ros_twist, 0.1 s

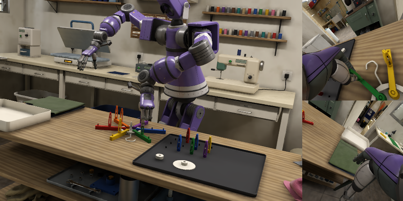R 370 -390 221, 0 0 -100, 95 30 0, 96, tips 15 -12 123, 21 106 124, 4 106 125, -13 107 122. L 452 286 71, 4 6 -100, -52 -85 -8, 0, tips 14 -39 124, 16 -59 125, 6 -44 63, -10 -38 58. Base. Camera 1321 1366 489, -63 -75 -22, -78 62 9

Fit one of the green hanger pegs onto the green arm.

right_twist: {linear: {x: 0.000, y: 0.000, z: 0.000}, angular: {x: 0.00, y: 0.00, z: 0.00}}
right_gripper: {position: 0.096}
right_thumb: {thumb_x: 0.000, thumb_y: 0.000, thumb_z: 0.000}
right_index: {index_x: 0.000, index_y: 0.000, index_z: 0.000}
right_middle: {middle_x: 0.000, middle_y: 0.000, middle_z: 0.000}
right_ring: {ring_x: 0.000, ring_y: 0.000, ring_z: 0.000}
left_twist: {linear: {x: 0.004, y: 0.002, z: 0.037}, angular: {x: 0.00, y: 0.00, z: 0.00}}
left_gripper: {position: 0.000}
left_thumb: {thumb_x: 0.000, thumb_y: 0.000, thumb_z: 0.000}
left_index: {index_x: 0.000, index_y: 0.000, index_z: 0.000}
left_middle: {middle_x: 0.000, middle_y: 0.000, middle_z: 0.000}
left_ring: {ring_x: 0.000, ring_y: 0.000, ring_z: 0.000}
cmd_vel: {linear: {x: 0.000, y: 0.000}, angular: {z: 0.00}}
